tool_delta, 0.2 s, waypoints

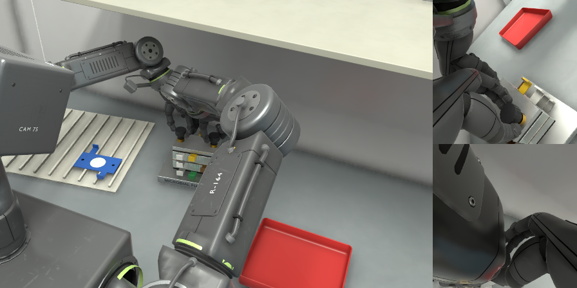R 21 650 854, 0 100 1, 81 0 59, 28, tips 13 19 104, 20 60 105, 5 59 105, -8 34 55, -18 32 48. L -61 649 873, 1 100 0, -90 1 45, 28, tips 12 -19 105, 20 -60 105, 6 -59 105, -8 -34 55, -18 -33 50. Base. Camera 1575, 2 62 78, 100 -4 0

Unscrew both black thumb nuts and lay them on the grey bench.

R500500501501499498480t500505500i500494500m500495500r500500501l500501503 L500500501500500498481t501494500i500504500m500505500l500500500 B501500500
